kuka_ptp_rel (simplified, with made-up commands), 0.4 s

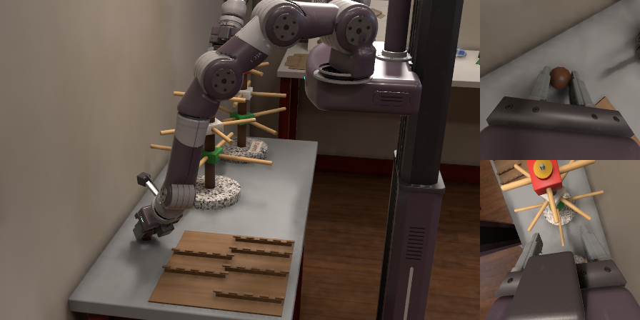R joints 14 23 23 113 55 38 -144, 400 -158 332, 8 50 -86, 99 -17 -1, 72. L joints 27 85 31 52 97 42 17, 510 251 25, 51 -49 -71, -69 -72 0, 36. Torso joints 872. Base. Camera 70 1538 763, 15 -91 -38, -99 -17 1

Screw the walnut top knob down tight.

L: PTP_REL {A1 0.11, A2 0.43, A3 -0.16, A4 -0.30, A5 -0.25, A6 0.04, A7 0.15}
L: GRIP(54.1)
